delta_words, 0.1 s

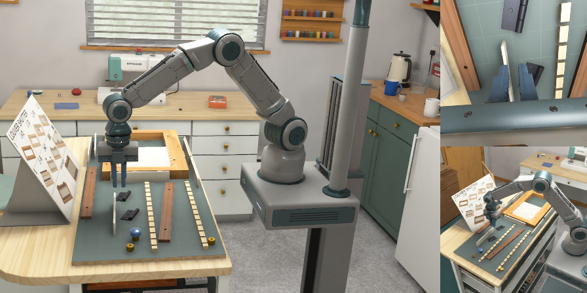R -259 616 1380, 1 100 1, 99 -1 15, 13. Base. Camera 708, 2 33 94, 100 -6 0

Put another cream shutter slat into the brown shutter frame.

R left 4 down 7 near 26 ccw 1 tipleft 1 B500500500
